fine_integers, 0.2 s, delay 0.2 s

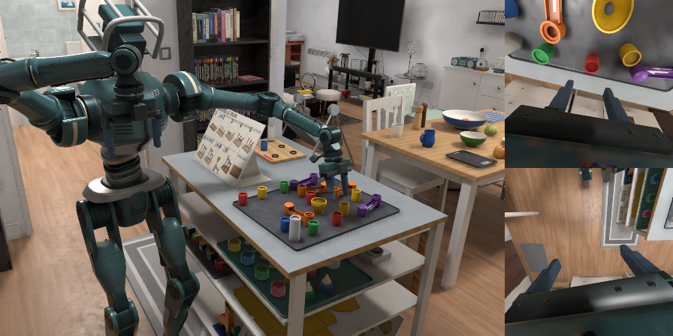R 443 -187 431, 0 0 -100, 0 100 0, 110. L 558 507 128, 31 -4 -95, 15 99 1, 56. Base. Camera 1361 -643 779, -68 63 -38, 67 74 1
44268,-18718,43109,12,31414,7,11000,55796,50742,12806,2087,28129,-252,5578,0,0,0

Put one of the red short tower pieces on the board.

44267,-18715,43109,13,31413,6,11000,55727,50905,9512,-3240,27855,638,5577,-5,2,0
